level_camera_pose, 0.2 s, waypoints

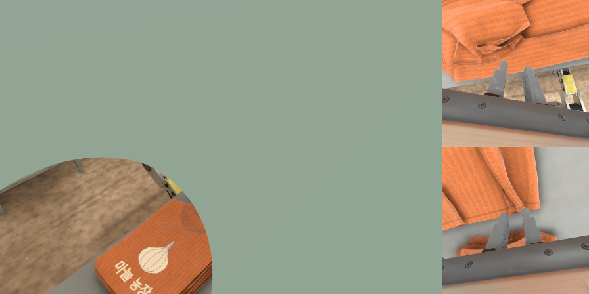R 2 673 676, 0 100 0, 75 0 -66, 22. L 152 597 1089, 1 100 0, -91 1 -41, 26. Base. Camera 750, -4 56 83, 100 8 0
R500668419500600500575500434022 L538649522501600500409501459026 B500500500

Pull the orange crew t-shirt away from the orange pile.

R501670419500600499575500434030
